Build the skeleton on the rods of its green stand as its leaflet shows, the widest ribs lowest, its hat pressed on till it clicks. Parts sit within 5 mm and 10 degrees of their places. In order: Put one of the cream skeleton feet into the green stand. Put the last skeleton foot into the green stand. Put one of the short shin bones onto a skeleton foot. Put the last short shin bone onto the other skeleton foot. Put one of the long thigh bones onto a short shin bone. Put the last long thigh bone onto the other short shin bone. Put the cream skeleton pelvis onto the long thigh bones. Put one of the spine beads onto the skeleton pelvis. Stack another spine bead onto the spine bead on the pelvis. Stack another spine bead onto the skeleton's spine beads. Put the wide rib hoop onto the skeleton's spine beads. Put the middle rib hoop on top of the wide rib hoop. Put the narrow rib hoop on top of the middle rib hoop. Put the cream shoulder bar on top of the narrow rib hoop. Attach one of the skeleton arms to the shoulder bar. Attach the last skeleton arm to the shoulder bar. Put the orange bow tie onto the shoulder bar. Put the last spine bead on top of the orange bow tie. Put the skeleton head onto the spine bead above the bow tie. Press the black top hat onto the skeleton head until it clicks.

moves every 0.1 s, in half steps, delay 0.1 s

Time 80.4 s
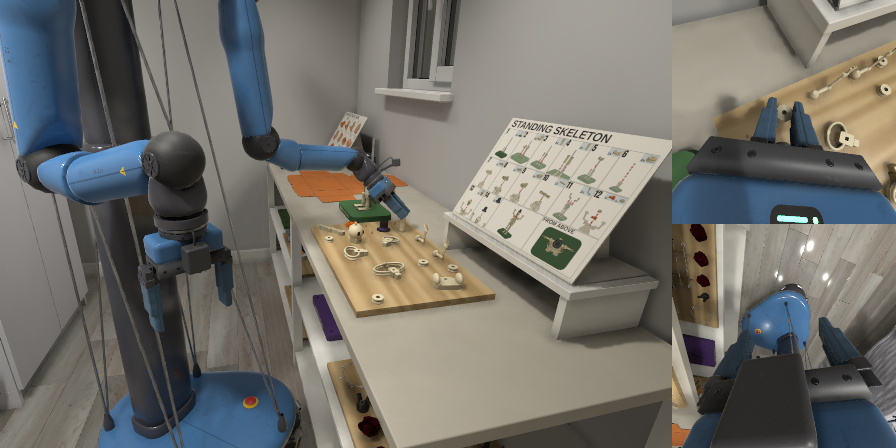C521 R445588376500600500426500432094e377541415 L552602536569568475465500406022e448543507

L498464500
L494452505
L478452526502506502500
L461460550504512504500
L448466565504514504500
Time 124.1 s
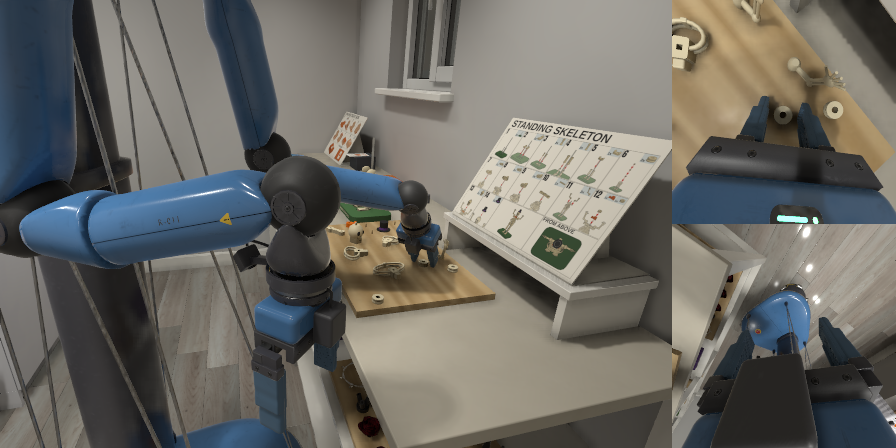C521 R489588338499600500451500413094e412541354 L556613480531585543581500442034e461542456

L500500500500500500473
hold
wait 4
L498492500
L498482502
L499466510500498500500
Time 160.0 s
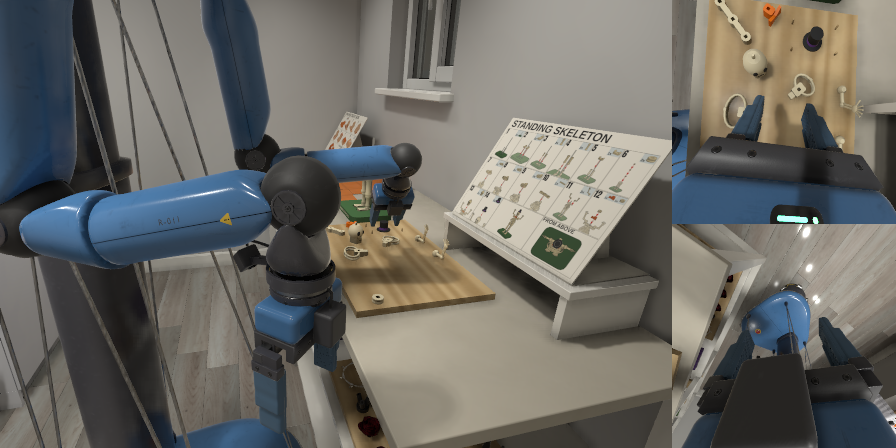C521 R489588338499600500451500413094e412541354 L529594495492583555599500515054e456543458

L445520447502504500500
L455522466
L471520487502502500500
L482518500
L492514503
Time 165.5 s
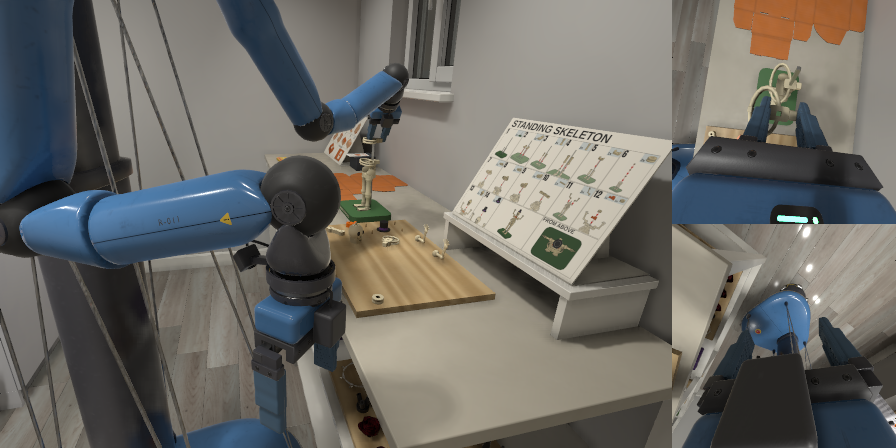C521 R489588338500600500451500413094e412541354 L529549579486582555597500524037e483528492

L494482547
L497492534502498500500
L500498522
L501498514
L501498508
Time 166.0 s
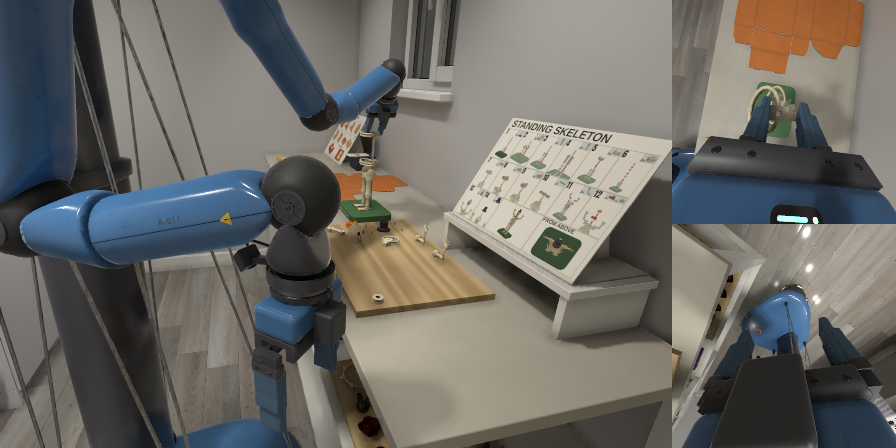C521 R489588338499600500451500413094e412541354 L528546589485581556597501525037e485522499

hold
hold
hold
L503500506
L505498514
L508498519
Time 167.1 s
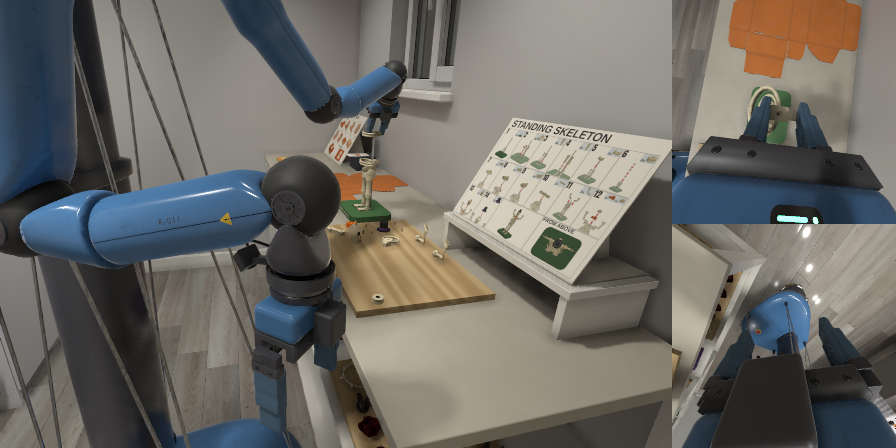C521 R489588338499600500451500413094e412541354 L530547595485581556597501525037e488518504

L500508498
L500506498
hold
hold
hold
L500508500
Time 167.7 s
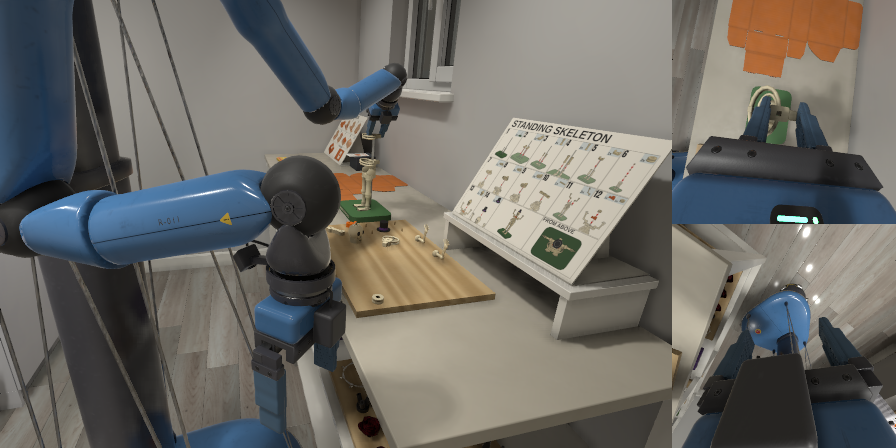C521 R489588338499600500451500413094e412541354 L530549595485581556597501525037e487519503

L500520500
L500538500
L500550500
L500556500
L500554500
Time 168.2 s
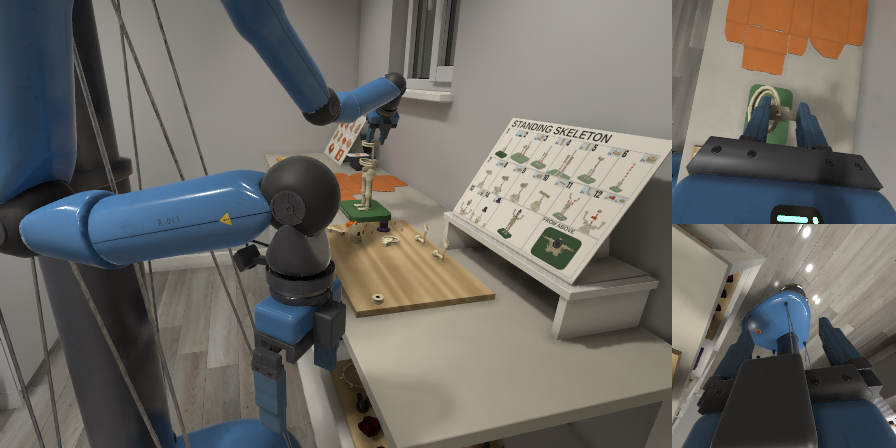C521 R489588338499600500451500413094e412541354 L530557595485581556597501525037e487520503

L500544500
L500530500
L500518500
L500510500500500500511
hold
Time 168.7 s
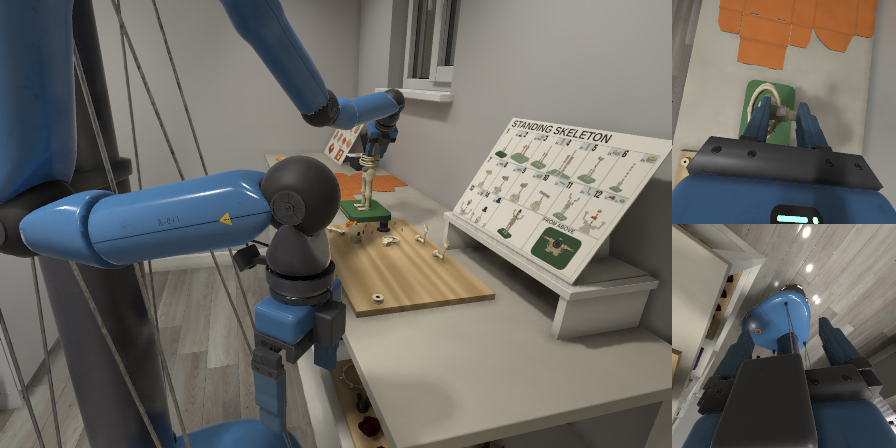C521 R489588338500600500451500413094e412541354 L530568595485581556597501525037e486520502

hold
hold
hold
hold
L500492496
L501484490
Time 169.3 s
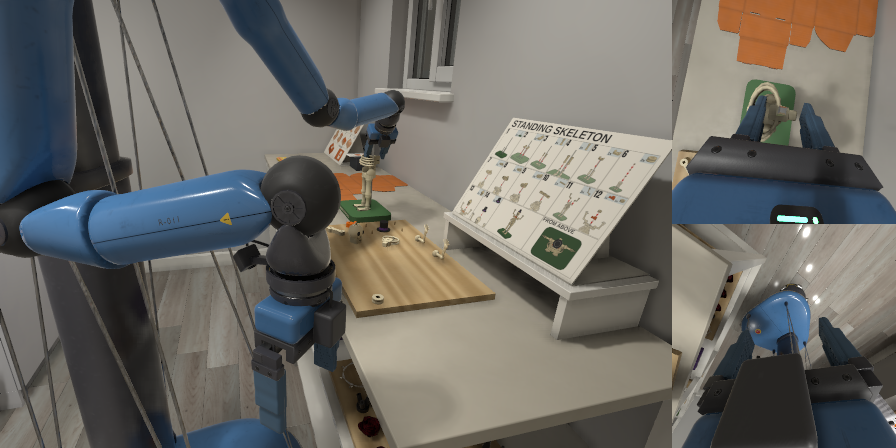C521 R489588338499600500451500413094e412541354 L530568595485581556597501525048e486520502

L506472479
L509464471498498500500
L512476461495488492500
L513498450492474483488
L515522442490460475500
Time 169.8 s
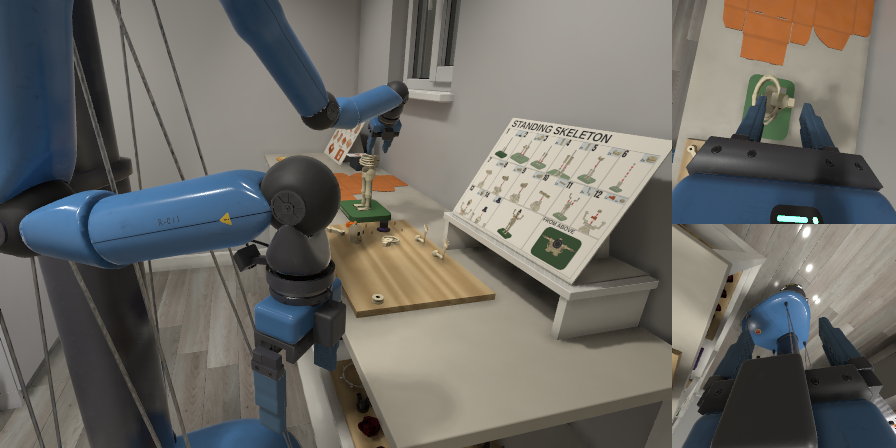C521 R489588338499600500451500413094e412541354 L532562588485583554596499529048e486522499

L516538440487452471500
L516546438487448471500
L514546436485446471500
L512544435486444475500
L512540433484442479500
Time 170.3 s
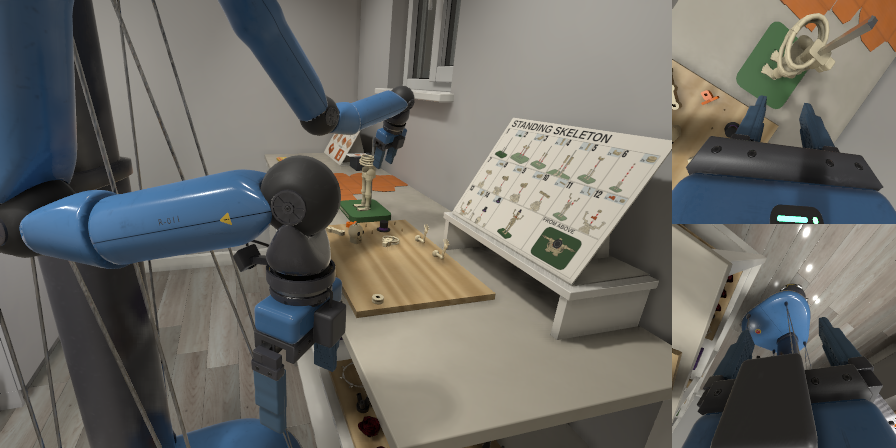C521 R489588338499600500451500413094e412541354 L536571571487592537571482569048e486525495

L509540431484442481500
L507538431484442483500
L505536431483440488500
L505532431483440492500
L503530429483440496500
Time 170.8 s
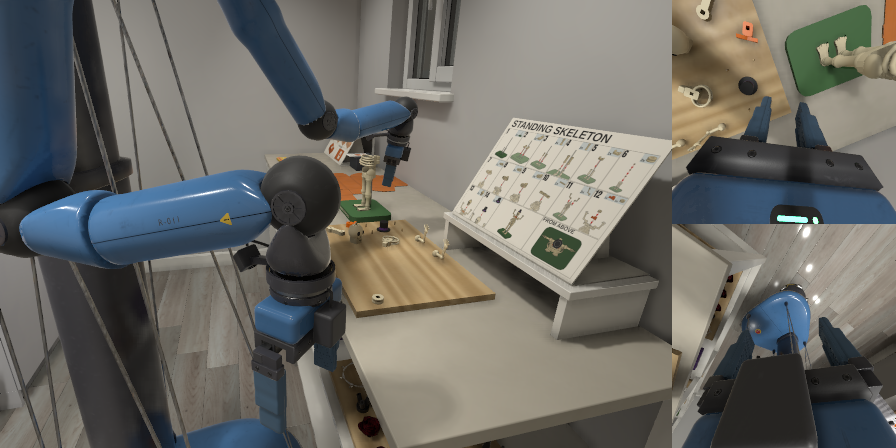C521 R489588338499600500451500413094e412541354 L539582552487598516520487597036e486527491

L501530428484440498500
L499526428486438501500
L497524430486438503500
L497522428485440508500
L495520430485440509500
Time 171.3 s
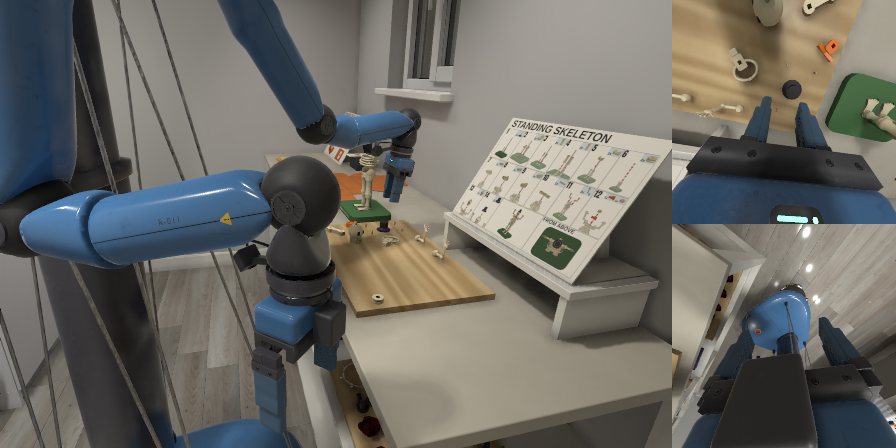C521 R489588338499600500451500413094e412541354 L539590533485599494462500593036e485529487

L494518436487444511500
L492518440489452513500
L491520449491460513500
L492522459493468511500
L493520471495480507500
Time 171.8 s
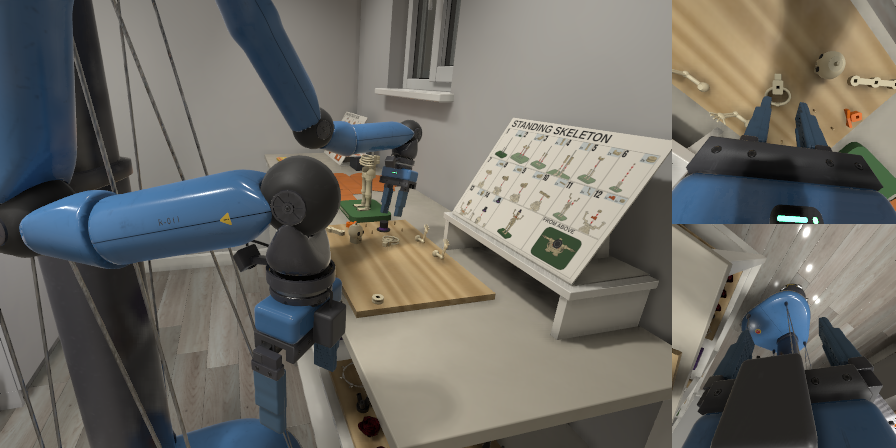C521 R489588338499600500451500413094e412541354 L537596515482595475423502564036e483531484

L494516482498490504500
L497512492
L498508496
hold
L500500500
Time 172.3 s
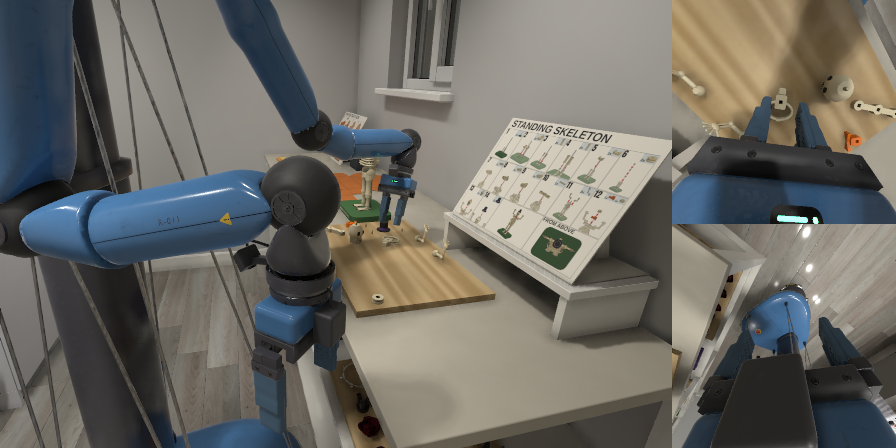C521 R489588338499600500451500413094e412541354 L536600511481594472417499555036e483532482

hold
hold
L500506498
L497514494
L495526486498498500500
L492538483
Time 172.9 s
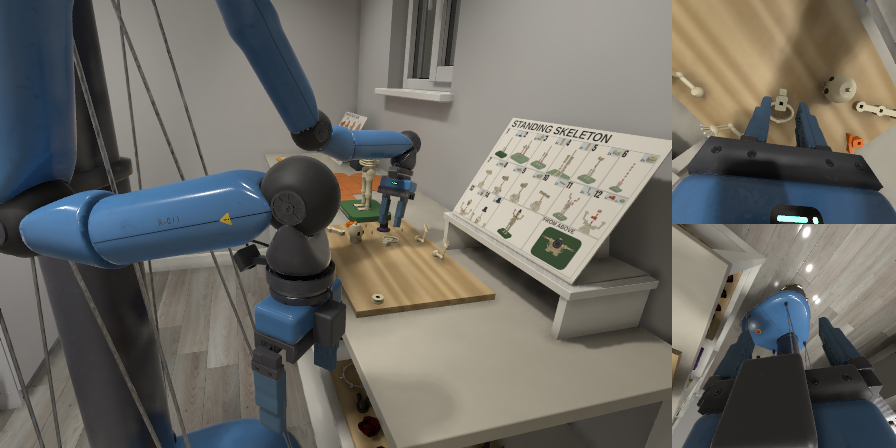C521 R489588338499600500451500413094e412541354 L536602510481594472417500556036e482532482

L492542485
L493538487
L493530491
L495522492
L498512496
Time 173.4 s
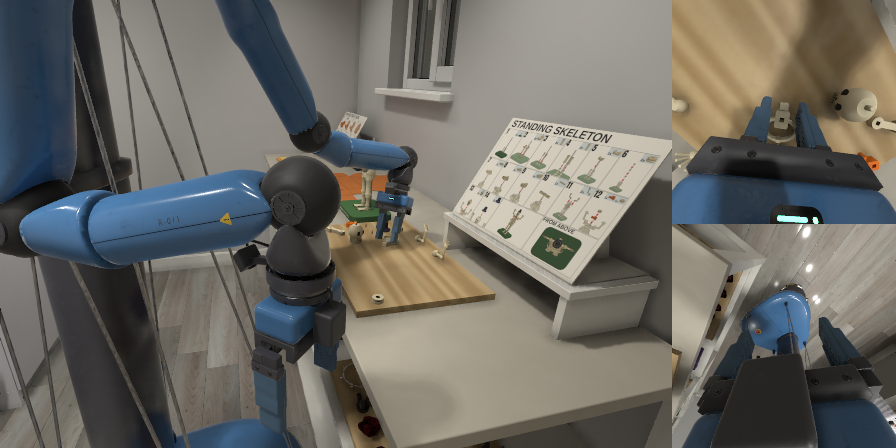C521 R489588338499600500451500413094e412541354 L534612506481594471416500555036e482533481

L500506498
hold
hold
L500498500500500498464
hold
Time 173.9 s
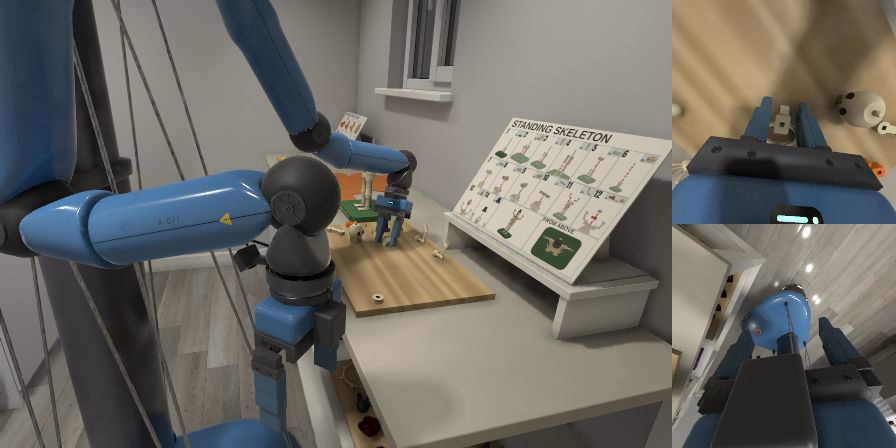C521 R489588338499600500451500413094e412541354 L533614506481594471416500555036e482533481

L498500500500500500500
hold
hold
hold
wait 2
L500492500
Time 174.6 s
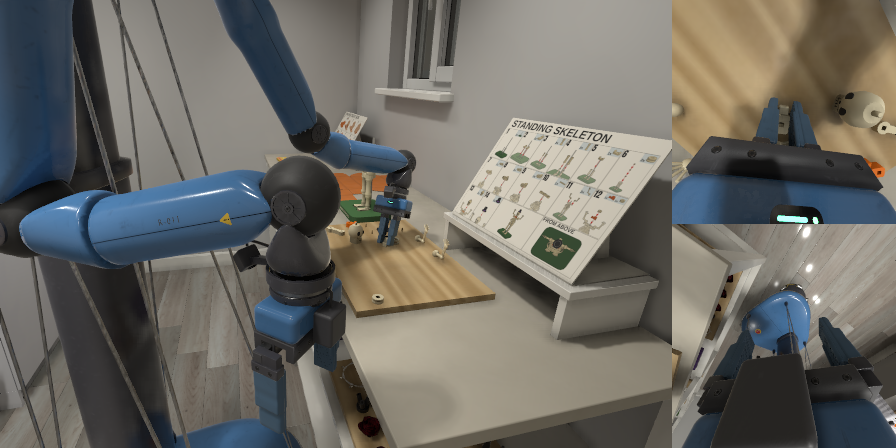C521 R489588338499600500451500413094e412541354 L533614506481594471416501555019e481533481

L500484500
L502470504502496500500
L503460512502490500500
L509456527504478502500
L514460543506464501500
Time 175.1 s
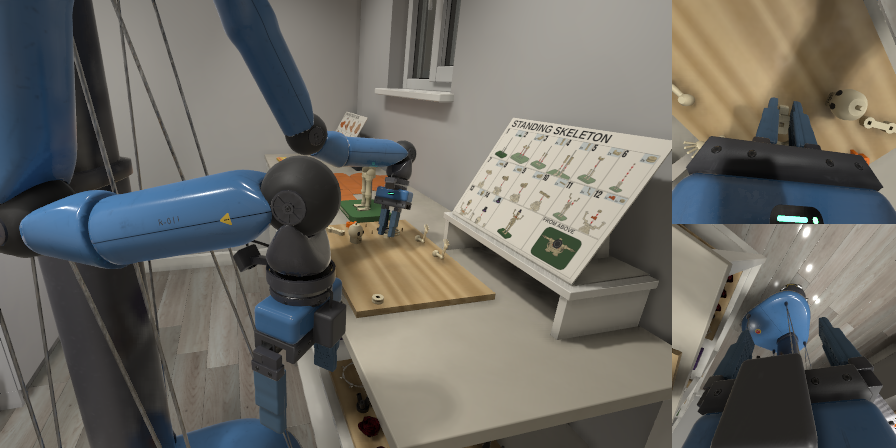C521 R489588338499600500451500413094e412541354 L534606508483594471413500550019e480534480

L516460557508454499500
L514458565510448499500
L515454571510444499500
L511454573508442499500
L507452576506440499500
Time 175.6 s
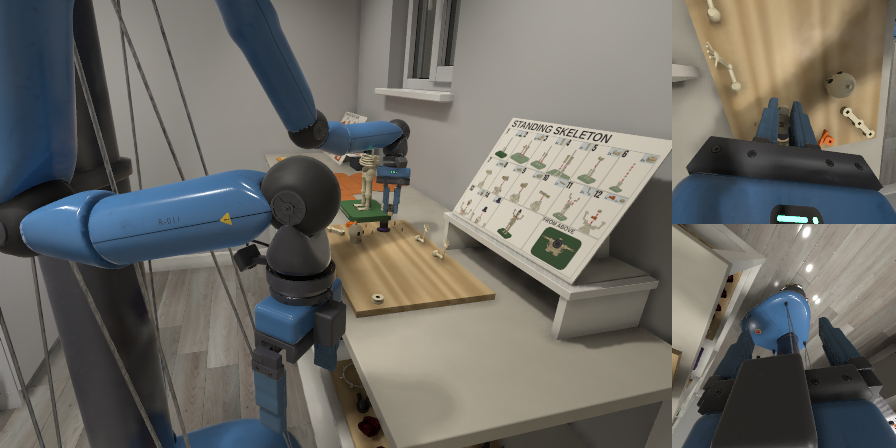C521 R489588338499600500451500413094e412541354 L538595525497596474400498504019e480531486

L504450578506440499500
L499450576506442499500
L495450575506442497500
L491448575504442498500
L487448576504442498500
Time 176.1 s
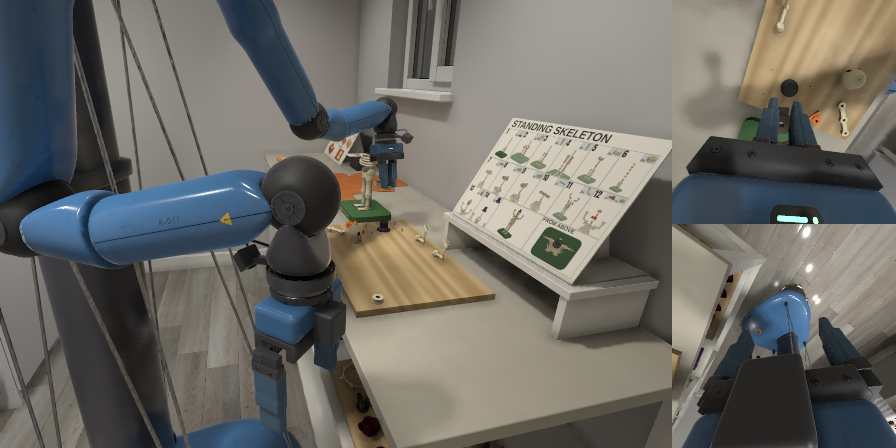C521 R489588338499600500451500413094e412541354 L538581546511598481414500449019e480528495

L485446574502442496500
L481446574501442494500
L477446573499442494500
L473444571499442494500
L470444569499444494500
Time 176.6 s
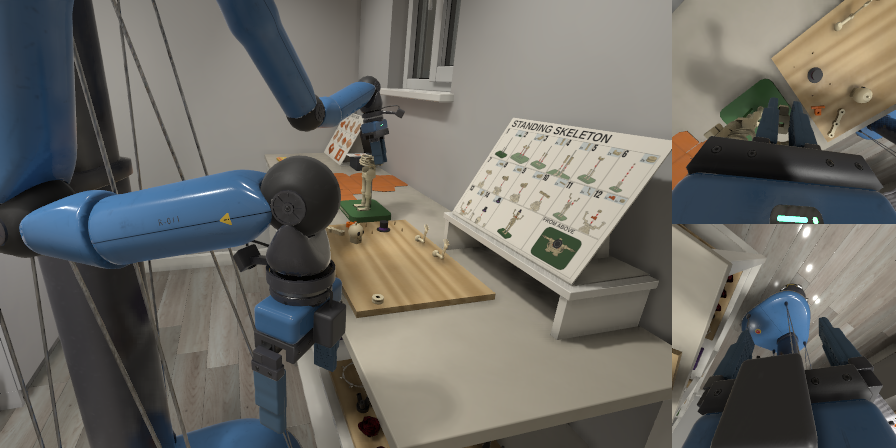C521 R489588338499600500451500413094e412541354 L533566567523597491454503411019e477523504

L470446565499446494500
L470450559497450492500
L473456551497458492500
L476462544499462494500
L482464542499464494500
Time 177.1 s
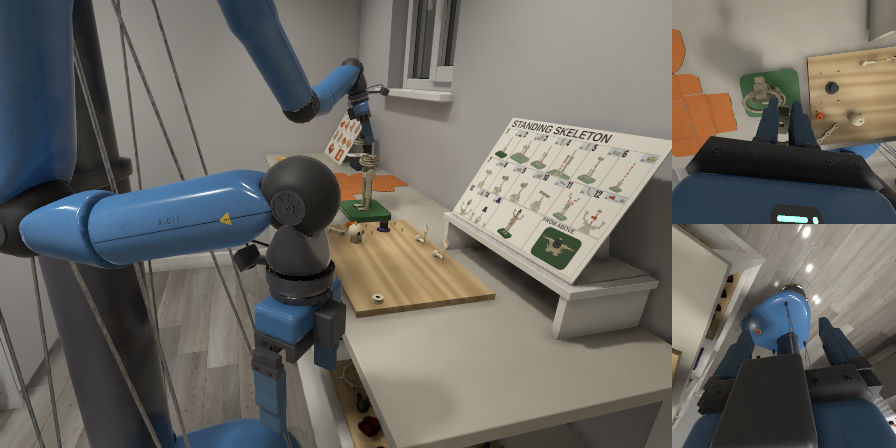C521 R489588338500600500451500413094e412541354 L525552583531595502500503400019e474519512

L494470539497470494500
L503476536498474496500
L510486525500482496500
L515496513500492498500
L513500507
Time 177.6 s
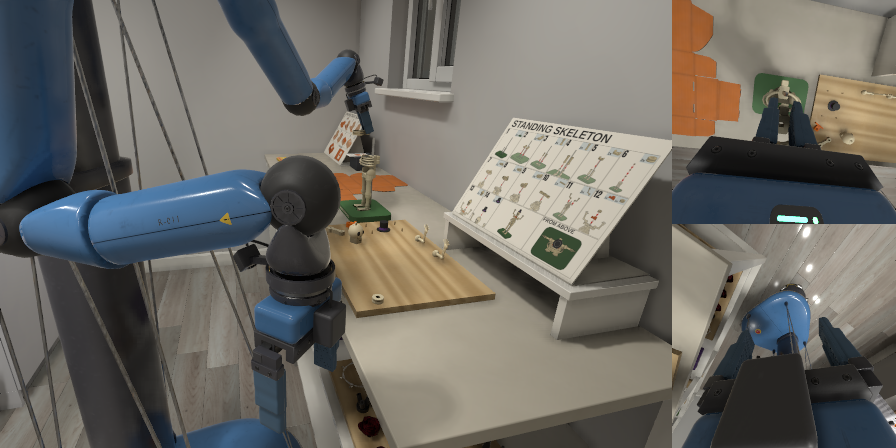C521 R489588338500600500451500413094e412541354 L525546592534594509524501403019e473515517

L506498503
L502500500
hold
hold
L508498501
L518498502
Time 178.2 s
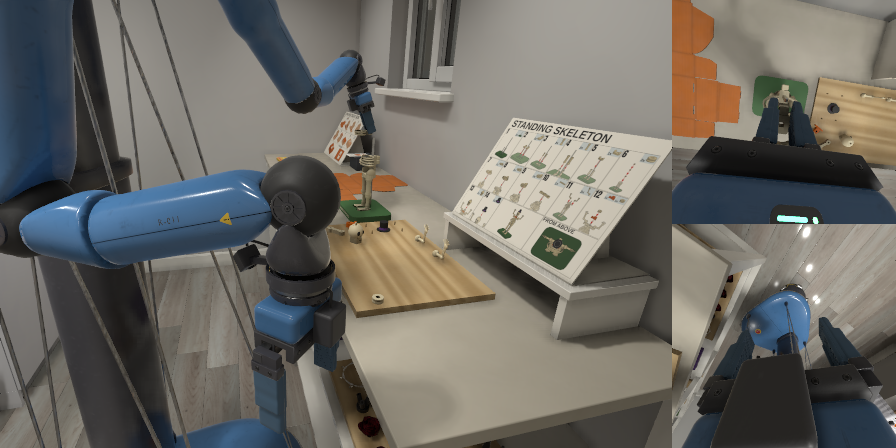C521 R489588338500600500451500413094e412541354 L527546593534594509524501403019e474514518

L528498503
L532500503
L526502503500498500500
L516506502
L508508501
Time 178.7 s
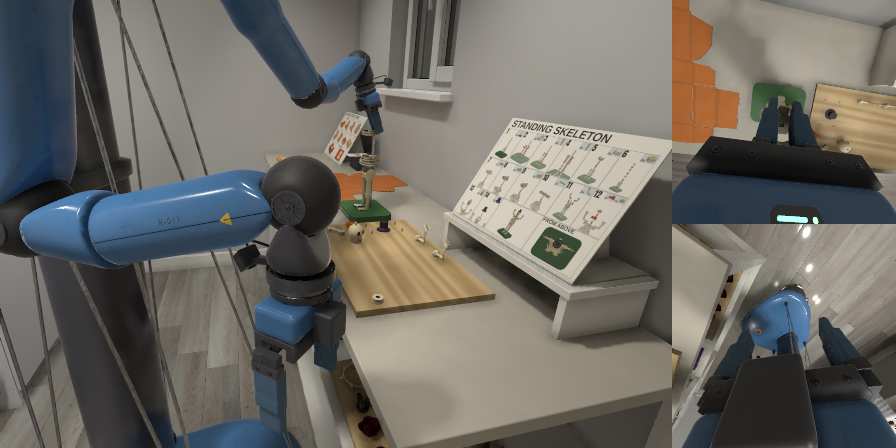C521 R489588338499600500451500413094e412541354 L534547593534594509524500403019e478510519

L502510500
L500510500
L500508498
hold
L500500500
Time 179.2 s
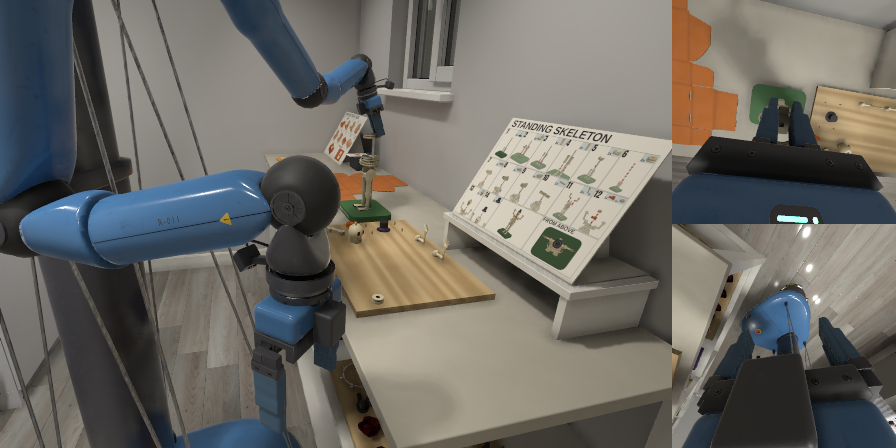C521 R489588338500600500451500413094e412541354 L535549594534594509525500403019e479510519

hold
hold
L500506500
L500516500
L500530500
L500542500
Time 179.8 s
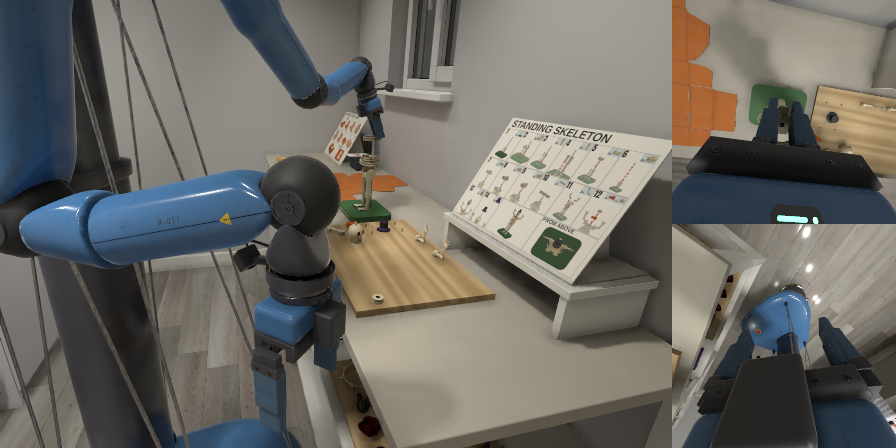C521 R489588338500600500451500413094e412541354 L535552594534594509525500403019e478511519

L500546500
L500544498
L500534498
L500524500
L500514500
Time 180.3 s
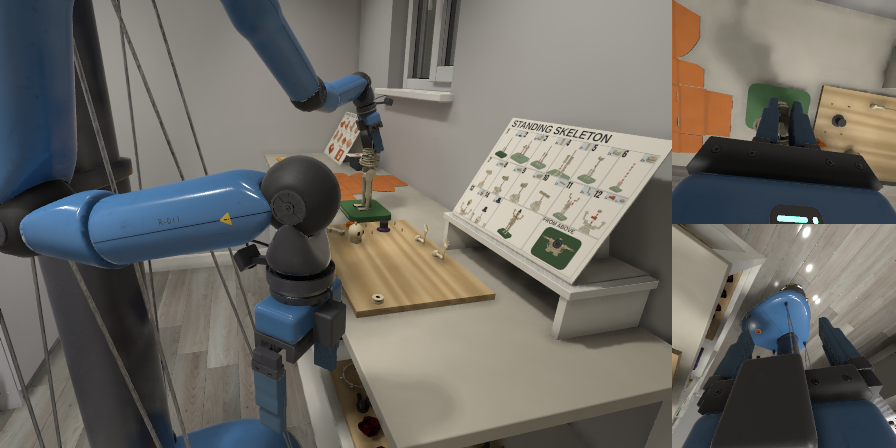C521 R489588338499600500451500413094e412541354 L535563594534594509525500403019e478512518

L500506500500500500511
hold
hold
hold
hold
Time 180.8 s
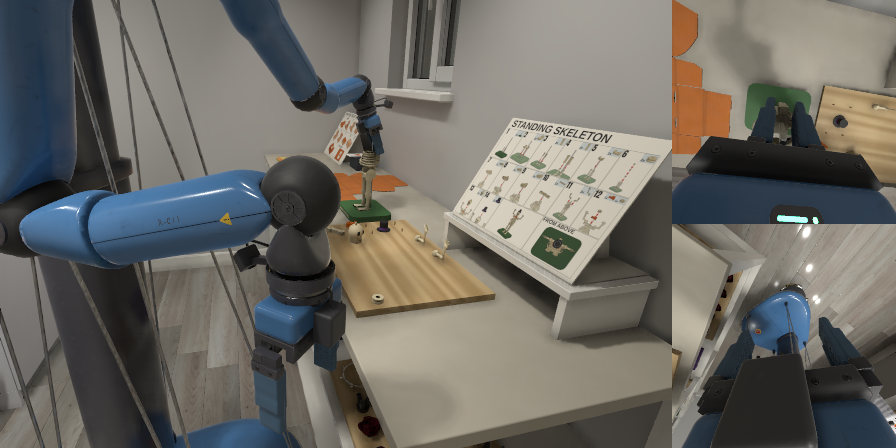C521 R489588338499600500451500413094e412541354 L535564594534594509525500403030e478512518

hold
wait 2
L498490500
L498478500
L500462500
L498448498
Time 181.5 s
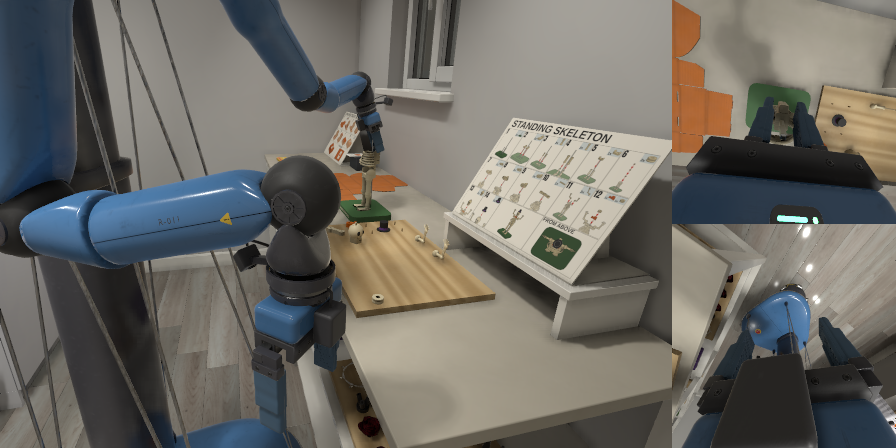C521 R489588338499600500451500413094e412541354 L534561594534594509525500403030e478512518

L477446494498504498500
L453452490498510498506
L430462485498512500500
L419472476498516498500
L416498460498520498500
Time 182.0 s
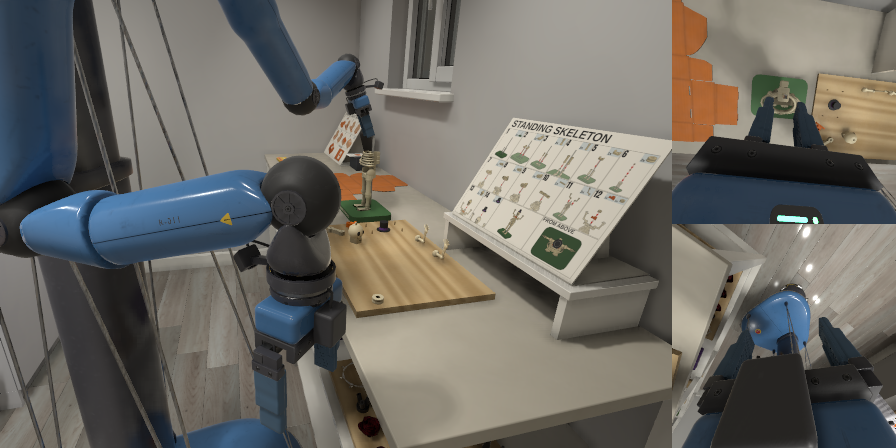C521 R489588338499600500451500413094e412541354 L523549591535593506518499402033e473515517

L419522448498524500500
L430546440496526500500
L444562437496526500500
L453572434498526500500
L459574434498524498500
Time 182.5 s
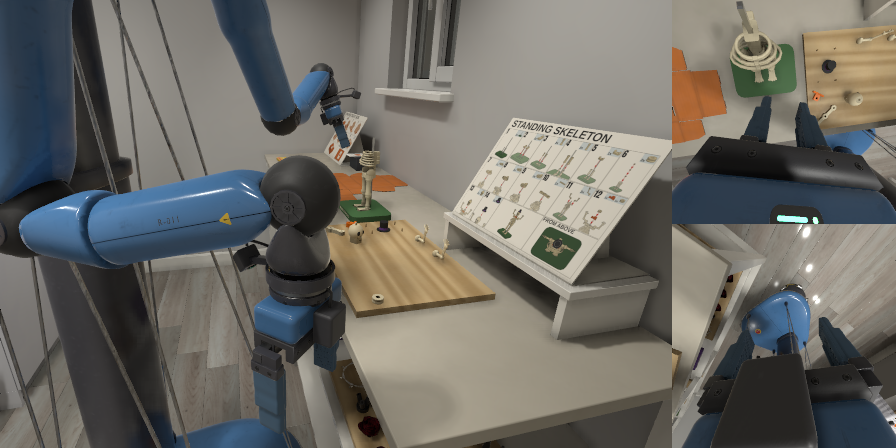C521 R489588338499600500451500413094e412541354 L504559576536593496495498400036e462527507

L465574431498524498500
L467572429498524498500
L469570427500524496500
L471570424500524496500
L471566424497526494500
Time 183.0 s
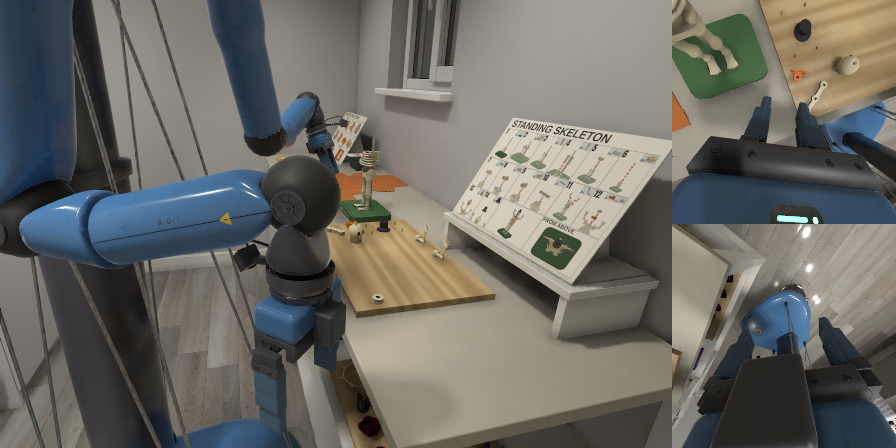C521 R489588338499600500451500413094e412541354 L495579556537592487472497404036e454537489

L473562428497526492500
L476554440497528490500
L481546454497528488500
L491540471497524490500
L500536484497518492500
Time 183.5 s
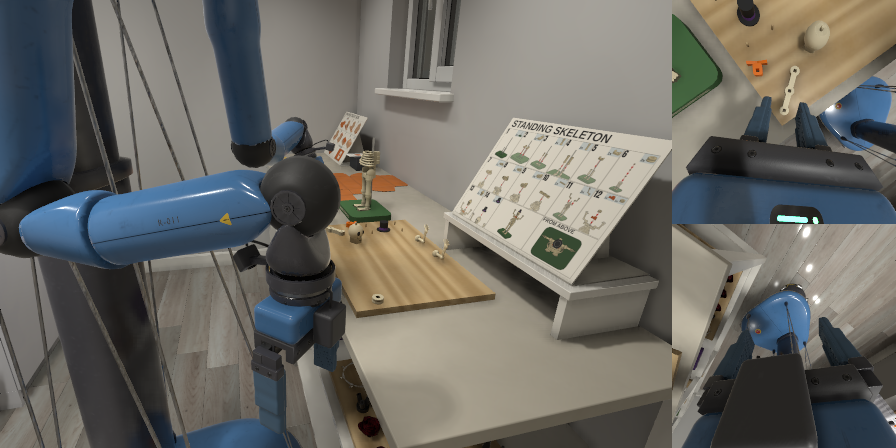C521 R489588338500600500451500413094e412541354 L488594540540588475448499415036e450541476

L505528491497510494500
L505522491500504496500
L503514494500502498500
L504508496
L502502500
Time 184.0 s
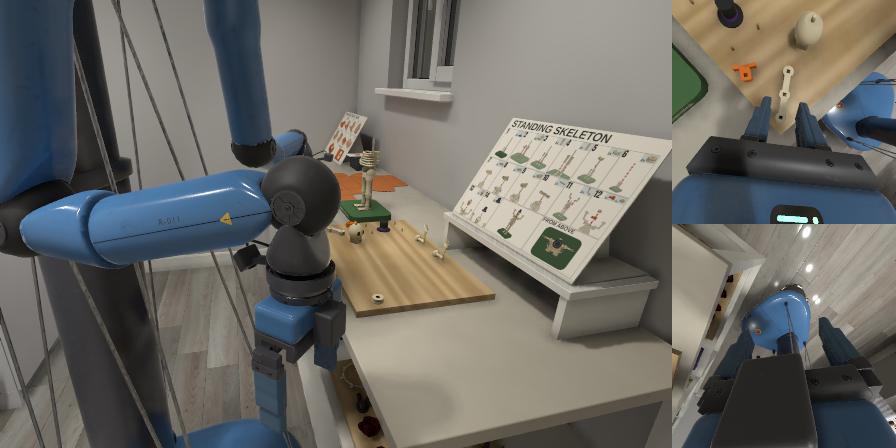C521 R489588338499600500451500413094e412541354 L489601537541586471442500419036e450541477

hold
hold
L504504498
L507512493500500502500
L513524487
L519534484
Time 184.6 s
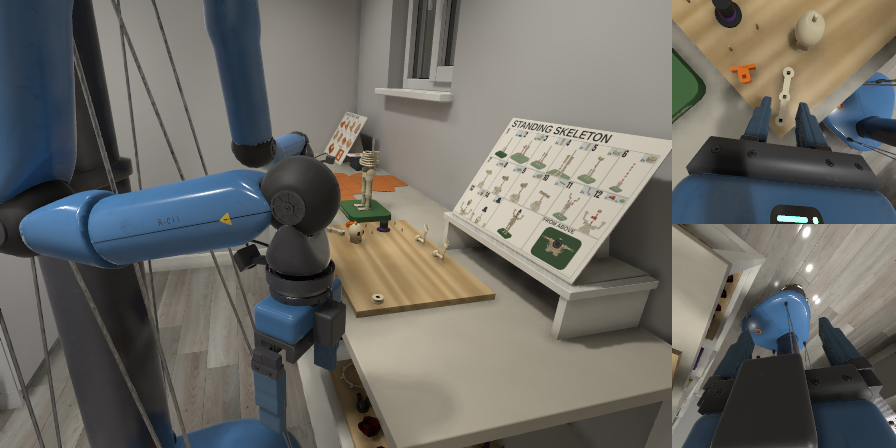C521 R489588338500600500451500413094e412541354 L491603536541587471442500419036e450541476

L519538484
L519536486
L513530491502500502500
L510520495
L506510495500500500500
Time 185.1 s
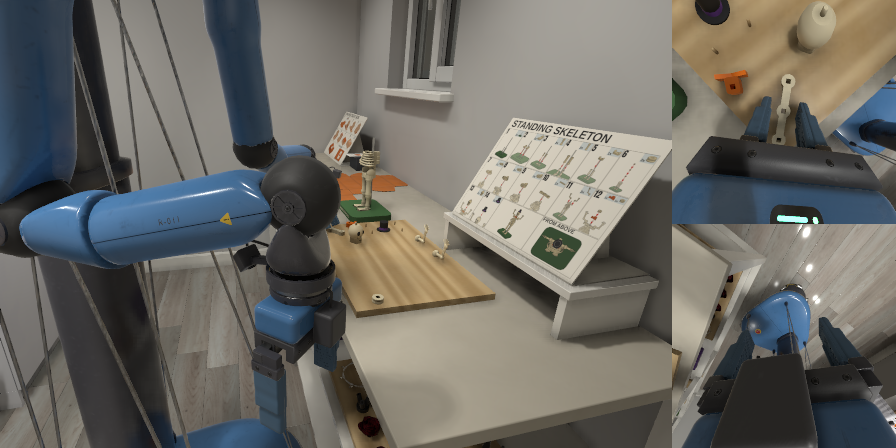C521 R489588338499600500451500413094e412541354 L495612533540587471442500419036e451541475

L502504498
L500502500
hold
hold
L500500500500500500464
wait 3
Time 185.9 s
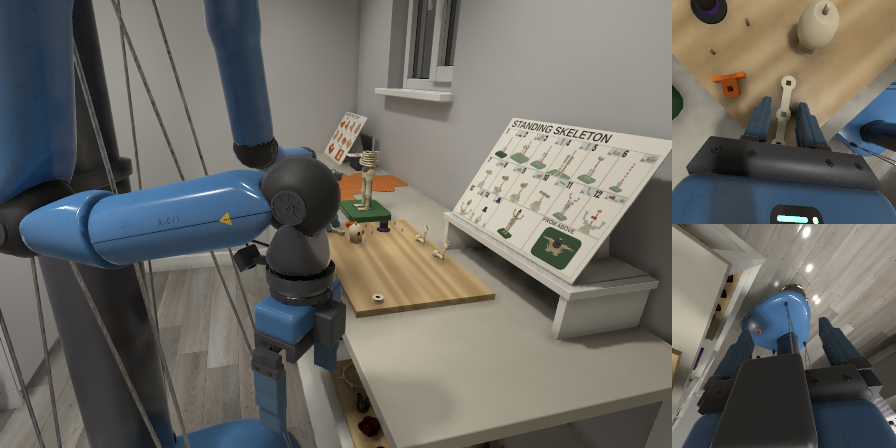C521 R489588338499600500451500413094e412541354 L496614532540587471442500419036e451541475

hold
hold
hold
hold
L500490500
L500480500502502500500
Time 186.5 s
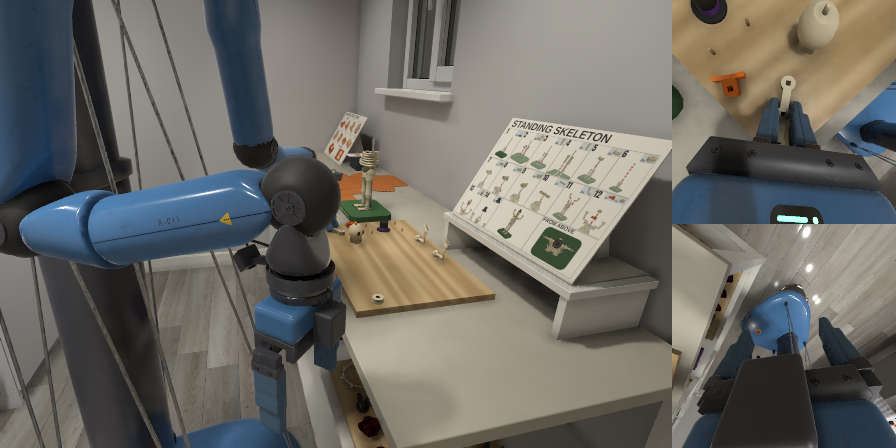C521 R489588338499600500451500413094e412541354 L496613532540587471442500419018e451541475

L500470504504508500500
L501464508510518499500
L504466518518534498500
L505474528526548498500
L507478533530556497500
